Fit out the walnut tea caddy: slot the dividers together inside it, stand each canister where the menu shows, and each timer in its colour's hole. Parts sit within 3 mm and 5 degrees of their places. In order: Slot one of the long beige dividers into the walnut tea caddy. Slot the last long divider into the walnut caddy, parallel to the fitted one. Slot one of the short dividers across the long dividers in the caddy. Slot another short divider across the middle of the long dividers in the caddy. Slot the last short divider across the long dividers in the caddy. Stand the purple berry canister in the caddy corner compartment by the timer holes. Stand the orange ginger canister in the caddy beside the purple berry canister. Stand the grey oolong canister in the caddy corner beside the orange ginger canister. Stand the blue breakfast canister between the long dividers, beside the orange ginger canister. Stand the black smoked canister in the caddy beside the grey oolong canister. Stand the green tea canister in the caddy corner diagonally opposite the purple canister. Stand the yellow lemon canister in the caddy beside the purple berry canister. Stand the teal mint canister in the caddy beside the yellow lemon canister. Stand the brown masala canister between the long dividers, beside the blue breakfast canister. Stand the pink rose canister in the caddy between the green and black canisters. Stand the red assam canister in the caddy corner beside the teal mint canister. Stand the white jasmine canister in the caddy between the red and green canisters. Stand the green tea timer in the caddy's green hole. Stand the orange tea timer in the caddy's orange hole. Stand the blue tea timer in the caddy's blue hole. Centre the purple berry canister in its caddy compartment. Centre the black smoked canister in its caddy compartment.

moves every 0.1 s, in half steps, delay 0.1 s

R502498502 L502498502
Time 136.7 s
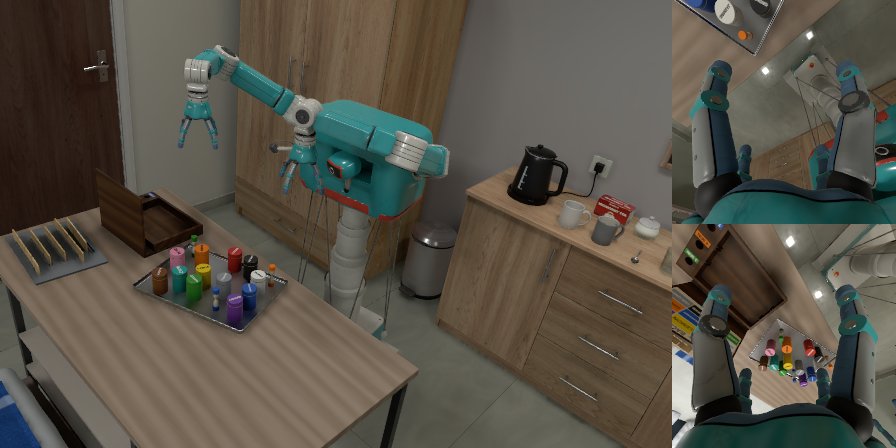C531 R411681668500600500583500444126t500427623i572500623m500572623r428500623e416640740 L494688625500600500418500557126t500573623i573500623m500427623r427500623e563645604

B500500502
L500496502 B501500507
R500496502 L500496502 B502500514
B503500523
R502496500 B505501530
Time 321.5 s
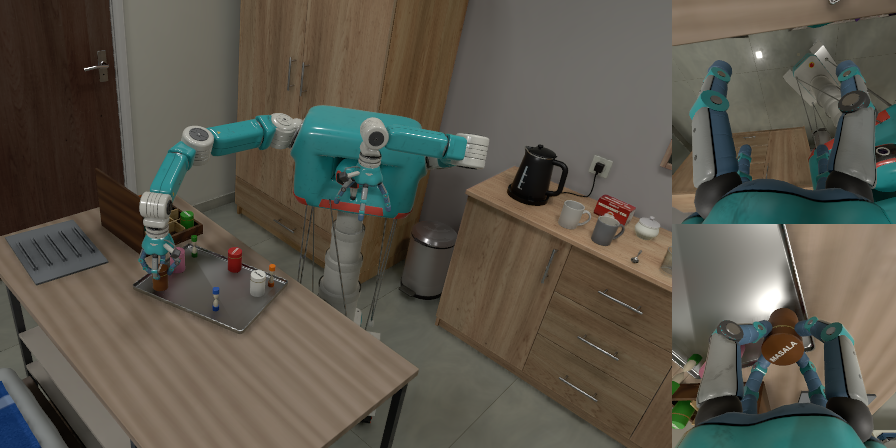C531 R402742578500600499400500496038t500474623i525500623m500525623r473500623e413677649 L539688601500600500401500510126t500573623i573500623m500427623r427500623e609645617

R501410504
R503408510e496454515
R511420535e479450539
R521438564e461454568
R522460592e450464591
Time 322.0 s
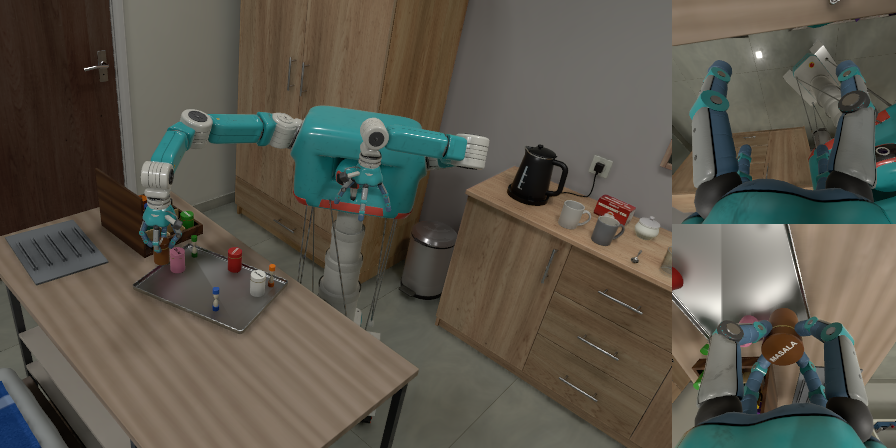C531 R405722585500600499400500496038t500474623i525500623m500525623r473500623e408664658 L539688601500600501401500510126t500573623i573500623m500427623r427500623e609645617

R520478604e453470601
R515492611
R507496612
R495496614
R485498613
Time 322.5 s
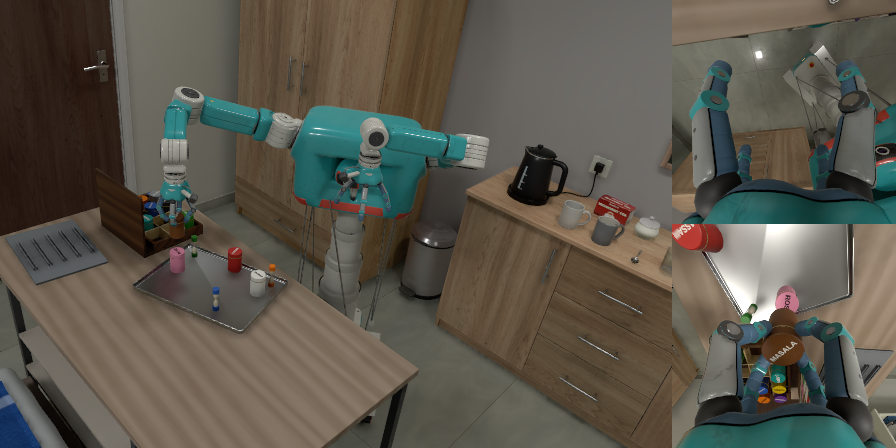C531 R407719614500600499400500496038t500474623i525500623m500525623r473500623e398659686 L539688601500600501401500510126t500573623i573500623m500427623r427500623e609645617

R472498611
R462496606
R453496601
R444498596
R436504591
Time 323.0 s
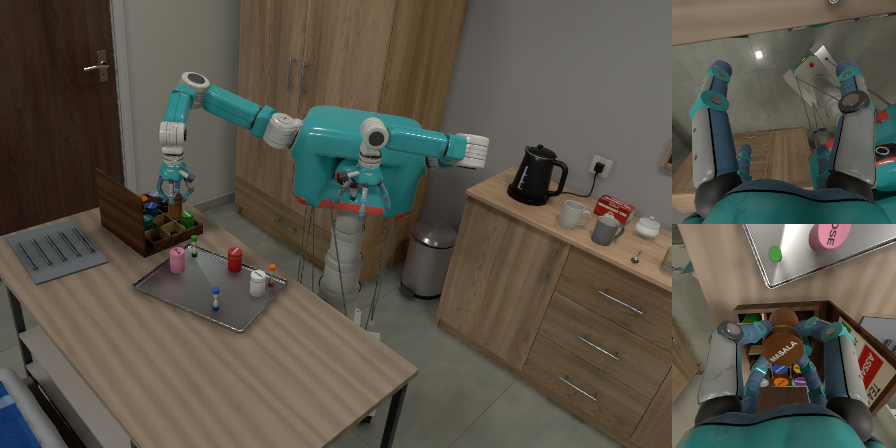C531 R396719641500600499400500496038t500474623i525500623m500525623r473500623e399656714 L539688602500600500401500510126t500573623i573500623m500427623r427500623e609645617

R433510584
R440526567e512502547
R454540547
R475538524
R493528509
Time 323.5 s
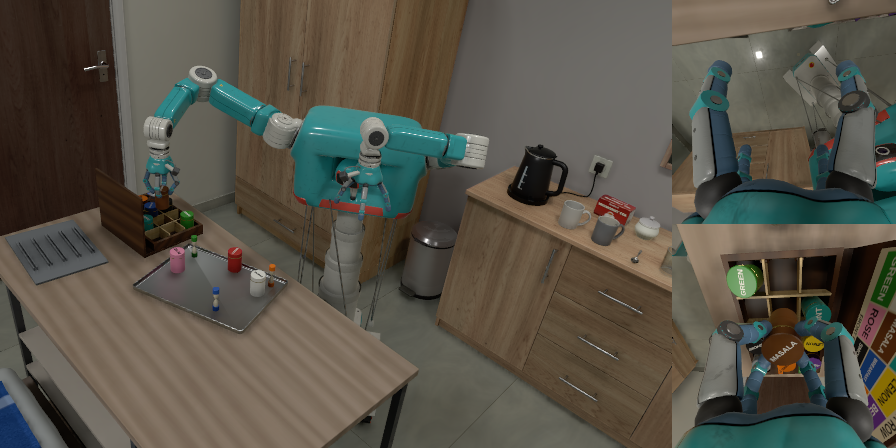C531 R382727657500600499400500496038t500474623i525500623m500525623r473500623e402656725 L539688602500600500401500510126t500573623i573500623m500427623r427500623e609645617

R502514500
R500506500
hold
R500498502
Rt500514494i481499492m499481492r520499491
hold
Ri481499492m499481492r520499491
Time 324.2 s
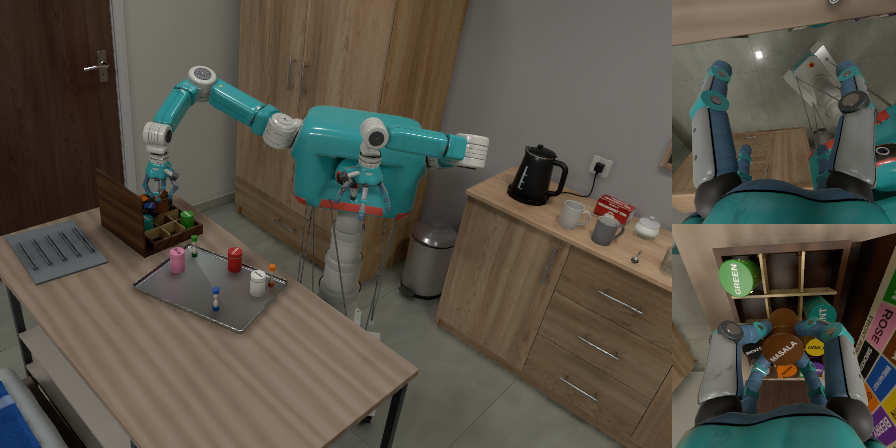C531 R382730657500600499400500496038t500474623i525500623m500525623r474500623e401656724 L539688602500600500401500510126t500573623i573500623m500427623r427500623e609645617

Ri481499492m499481492r520499491
Ri481499492m499481492r520499491
Ri481499492m499481492r520499491
R500498500i481499492m499481492r520499491
R498508500500500498500i481499492m499481492r520499491
R498520500i481499492m499481492r520499491
R498538500498500498500i481499492m499481492r520499491
R498554502i481498492m499481492r520498491
R500560502i481498492m499481492r520498491
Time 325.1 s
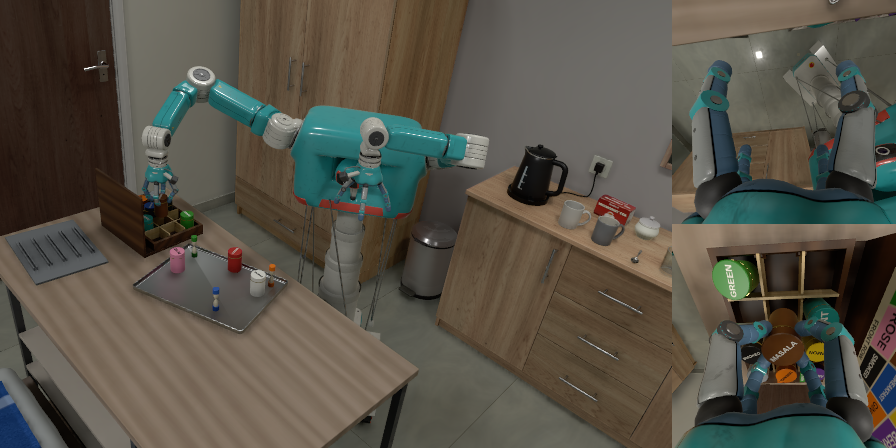C531 R382736656501600499400501496038t500474623i525500623m500525623r474500623e400656722 L539688602500600500401500510126t500573623i573500623m500427623r427500623e609645617

R500556502500500500500t500510496i486499494m499485494r515499494
R500540502t500504499i495500499m500495499r505500499
R500524502t500499500i501500500m500501500r499500500
Rt500498500i502500500m500502500r498500500
R500500500t500497500i503500500m500503500r497500500
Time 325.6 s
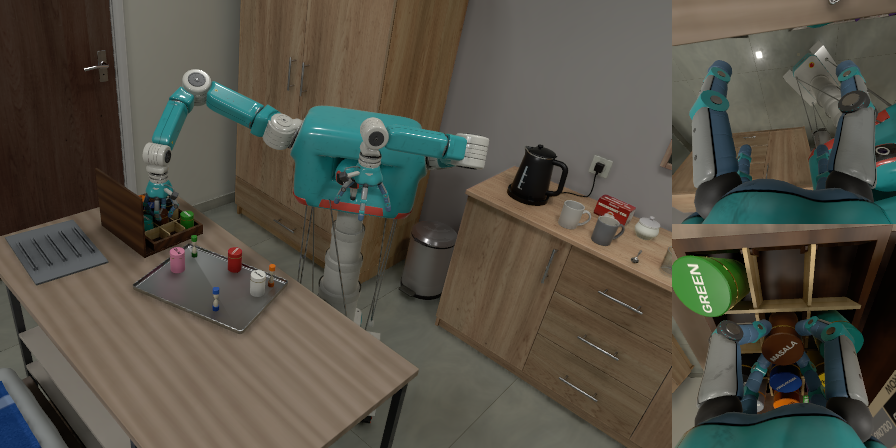C531 R382748657501600499400501496041t500472623i526500623m500526623r472500623e399657717 L539688602500600500401500510126t500573623i573500623m500427623r427500623e609645617

Rt500496500i503500500m500504500r497500500
Rt500497500i503500500r497500500
Ri504500500m500503500
R500494502m500502500
R500486502m500502500
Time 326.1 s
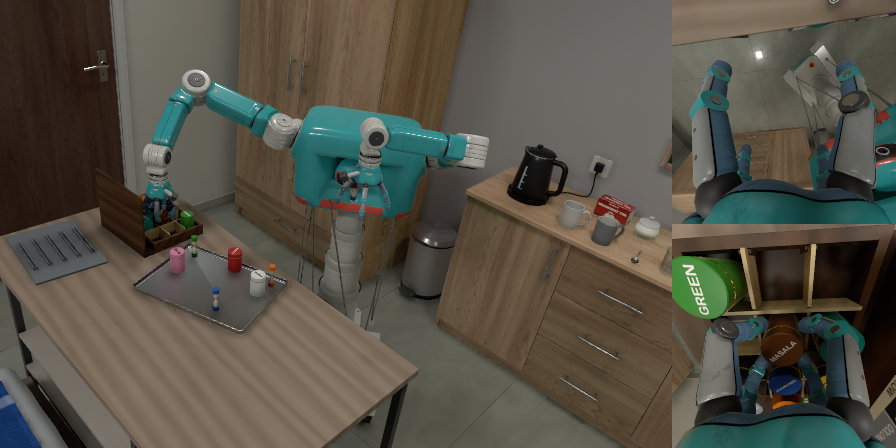C531 R382748656501600499400501496049t500468623i531500623m500531623r468500623e399657717 L539688602500600500401500510126t500573623i573500623m500427623r427500623e609645617

R500474502t500499500i502500500m500502500r499500500
R500456500m500502500
R504442497t500499500r499500500
R518442483r499500500
R534448465
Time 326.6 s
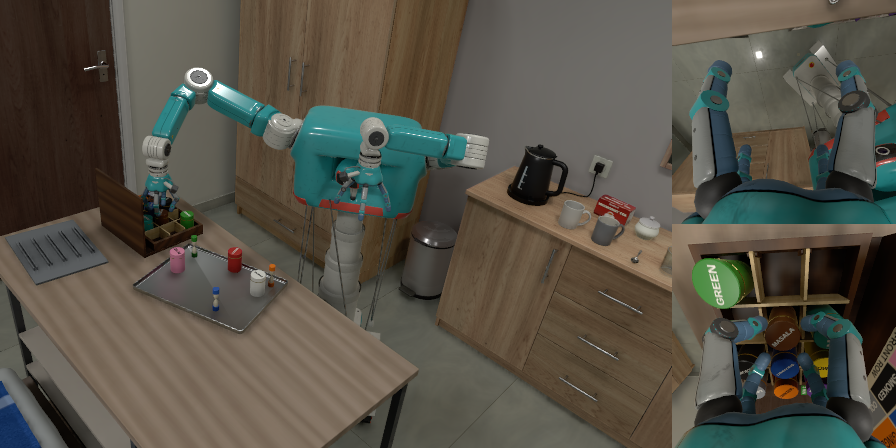C531 R383738656501600499400501496053t500467623i533500623m500533623r467500623e400656721 L539688602500600500401500510126t500573623i573500623m500427623r427500623e609645617

R549464445500498500500
R561478429
R564490419500496500500
R559496415
R553498410500498502500
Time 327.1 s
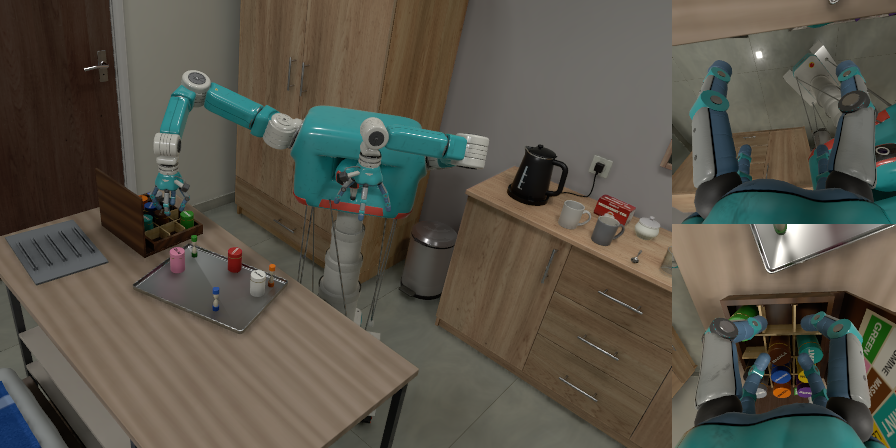C531 R397732639501600499400501494053t500467623i533500623m500533623r467500623e397658707 L539688602500600500401500510126t500573623i573500623m500427623r427500623e609645617

R544498409500498502500
R538502404500498500500e503512403
R530506405500498500500e511508402
R519516413
R509528430500498500500
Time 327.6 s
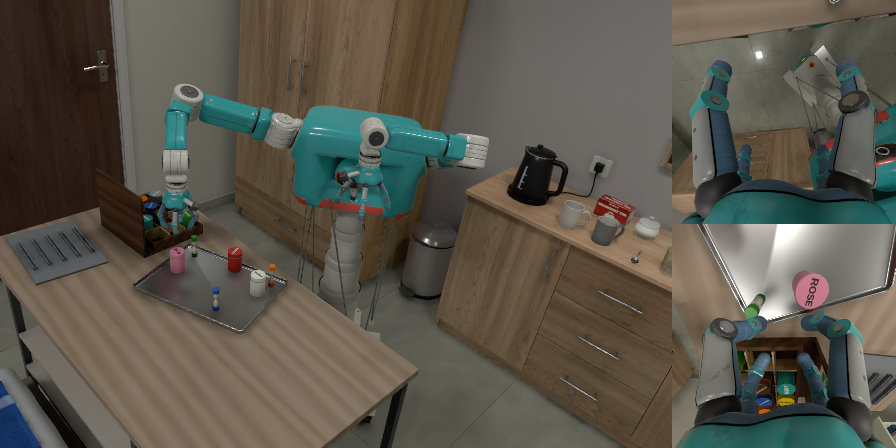C531 R407733613500600500400500492053t500467623i533500623m500533623r467500623e398661681 L539688601500600500401500510126t500573623i573500623m500427623r427500623e609645617

R503528459
R500520484
R500510498
R500504500
hold
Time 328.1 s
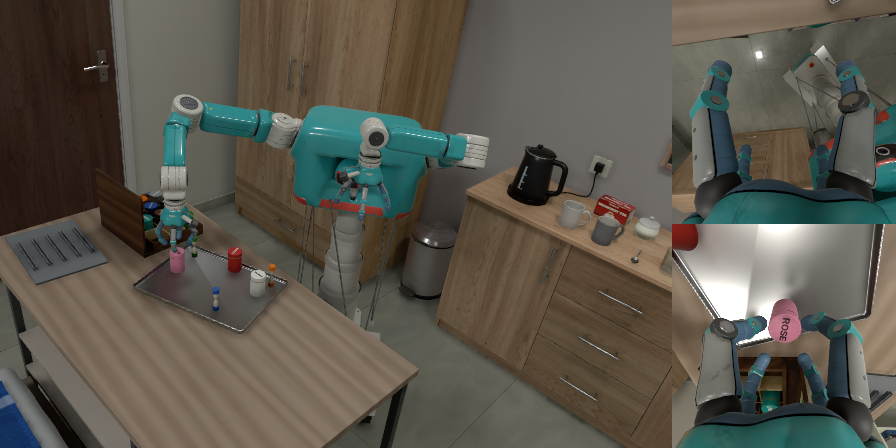C531 R408739605501600500400501492053t500467623i533500623m500533623r467500623e400664675 L539688602500600500401500510126t500573623i573500623m500427623r427500623e609645617

R500498502
hold
hold
hold
R500506502
R502518502
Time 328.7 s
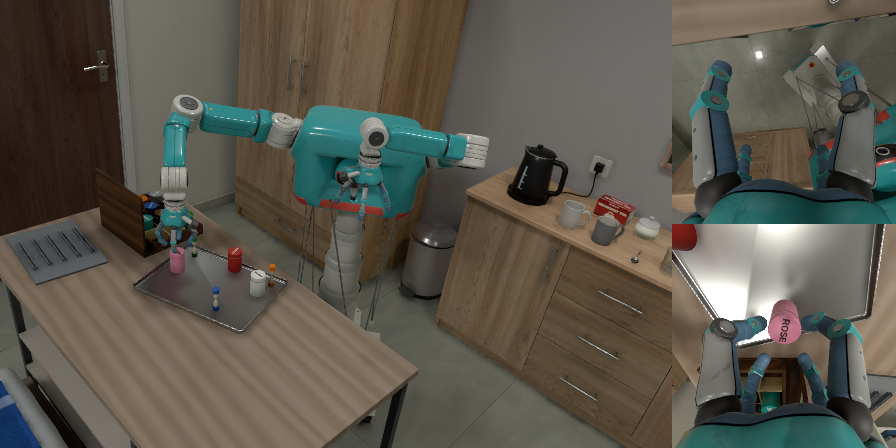C531 R408739605501600499400501492053t500467623i533500623m500533623r467500623e400665675 L539688601500600500401500510126t500573623i573500623m500427623r427500623e609645617

R502530500
R500536500t500504500i496500500m500495500r504500500
R500530502t500505500i495500500r505500500
R500520502i495500500m500495500r505500500
R500508502t500505500i495500500m500495500r505500500
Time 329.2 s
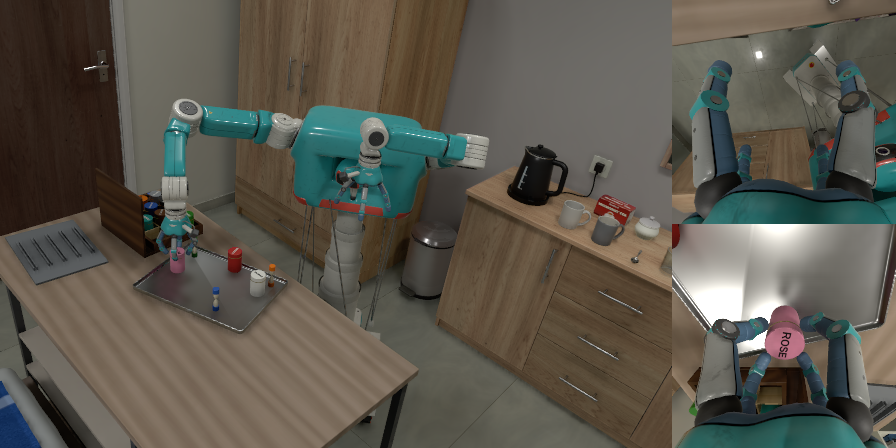C531 R408747605501600500400501491046t500471623i530500623m500530623r470500623e400668673 L539688601500600500401500510126t500573623i573500623m500427623r427500623e609645617

Rt500505500i495500500m500495500r505500500
Rt500505500i495500500m500494500r505500500
Rt500502499i495500498m500495498r504500498
R500496502t500508497i488500495m500487495r512500495
R500484500t500513494i481500491m500480491r519500492
R500466500t500514494i480500491m500479491r520500492
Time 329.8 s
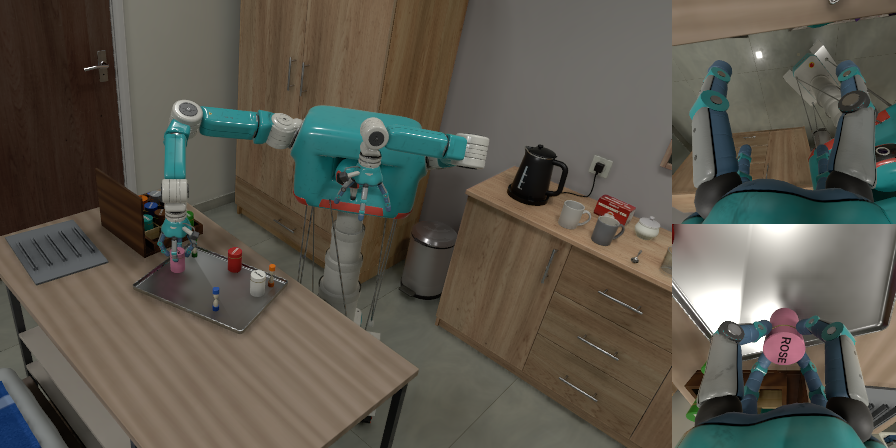C531 R408748605501600500400501492039t500474623i526500623m500526623r474500623e400668673 L539688601500600500401500510126t500573623i573500623m500427623r427500623e609645617

R500440502m500480491
R500420502
R501410504
R502410512
R495422539
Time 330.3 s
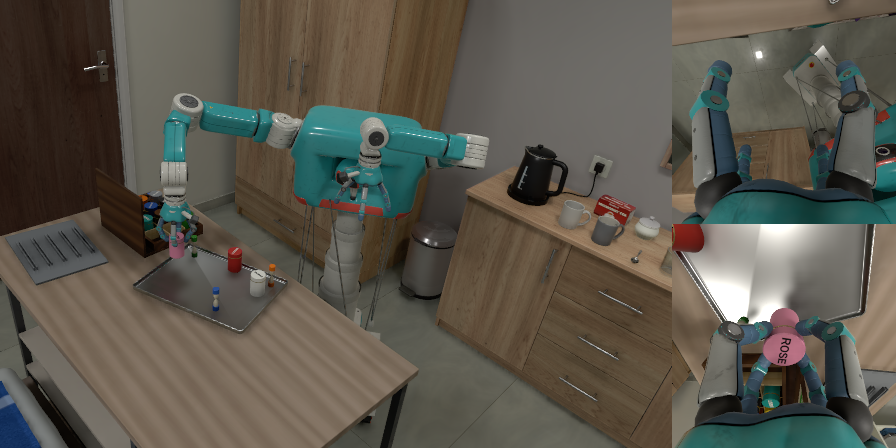C531 R408730605500600499400500492038t500475623i526500623m500526623r474500623e399661678 L539688601500600500401500510126t500573623i573500623m500427623r427500623e609645617

R491438570
R485462597
R482478609
R479492614
R475496612500500500500
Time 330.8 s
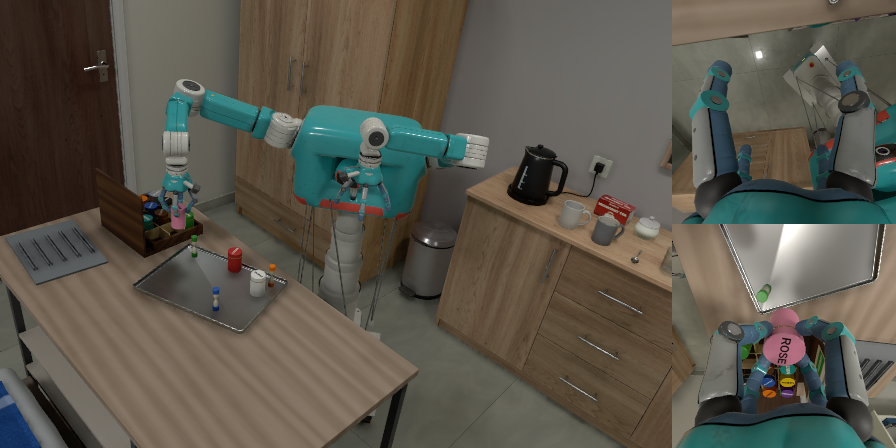C531 R405719627500600499400500491038t500475623i526500623m500526623r474500623e397657703 L539688602500600500401500510126t500573623i573500623m500427623r427500623e609645617

R470498611e513500613
R468498611e521504608
R468502607e528504603
R465510604e535502594
R469526587e532502572
